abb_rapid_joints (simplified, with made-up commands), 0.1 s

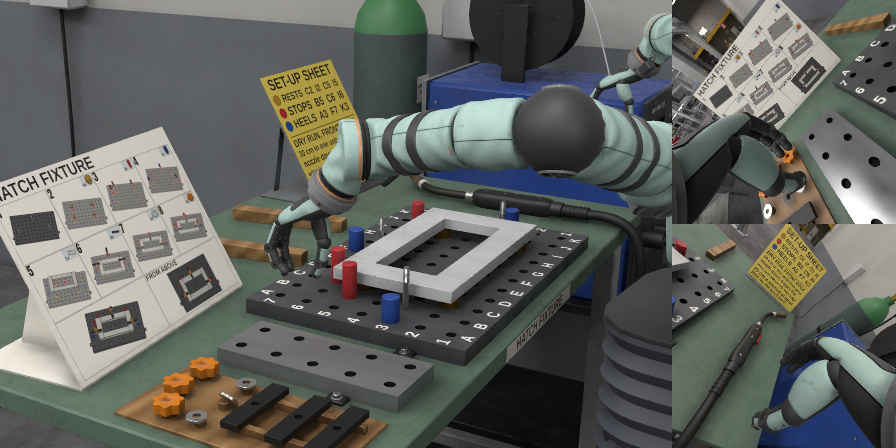R joints 32 130 -36 121 110 -39 42, 411 -440 187, 0 0 -100, 100 -8 0, 64, tips 13 1 104, 18 78 105, 3 77 105. L joints 62 114 -67 112 98 -48 49, 448 480 142, 0 -1 -100, -99 -16 0, 30, tips 13 -19 104, 18 -61 105, 4 -61 105. Torso joints 251. Base. Camera -351 1454 623, 58 -75 -32, -79 -61 0
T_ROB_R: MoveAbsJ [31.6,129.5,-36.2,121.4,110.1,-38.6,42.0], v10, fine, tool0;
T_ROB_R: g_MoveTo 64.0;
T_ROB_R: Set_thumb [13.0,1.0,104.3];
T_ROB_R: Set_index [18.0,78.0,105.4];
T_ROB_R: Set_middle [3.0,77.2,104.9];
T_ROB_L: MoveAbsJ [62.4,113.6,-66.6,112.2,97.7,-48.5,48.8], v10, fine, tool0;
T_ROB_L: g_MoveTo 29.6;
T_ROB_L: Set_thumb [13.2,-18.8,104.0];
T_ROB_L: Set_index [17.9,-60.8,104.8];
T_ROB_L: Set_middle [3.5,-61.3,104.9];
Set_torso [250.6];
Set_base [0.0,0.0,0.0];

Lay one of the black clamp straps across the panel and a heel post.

T_ROB_R: MoveAbsJ [31.6,129.6,-36.2,121.4,110.1,-38.6,42.0], v10, fine, tool0;
T_ROB_R: Set_thumb [13.1,0.3,104.3];
T_ROB_R: Set_index [18.2,77.6,105.5];
T_ROB_L: MoveAbsJ [60.4,116.1,-69.9,104.4,109.2,-42.1,28.5], v400, fine, tool0;
T_ROB_L: g_MoveTo 34.8;
T_ROB_L: Set_thumb [12.8,-15.3,104.6];
T_ROB_L: Set_index [17.9,-62.4,105.8];
T_ROB_L: Set_middle [3.5,-62.9,105.2];
Set_base [0.1,0.0,0.0];
